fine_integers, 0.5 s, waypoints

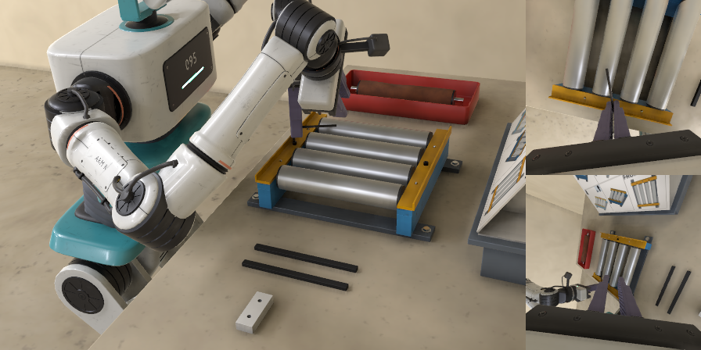R 453 -95 301, 0 71 -71, 0 -71 -71, 22. L 299 153 111, 0 0 -100, 26 -97 0, 4. Base. Camera 677 -1054 755, -31 80 -51, 95 32 -8
45267,-9453,30090,-23587,-47,-17,2165,29905,15320,11126,-31122,-4133,28,433,0,0,0

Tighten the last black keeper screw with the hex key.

45256,-9459,30101,-23579,-46,-17,2165,29626,15772,11023,-27522,-15097,39,0,-7,2,-2
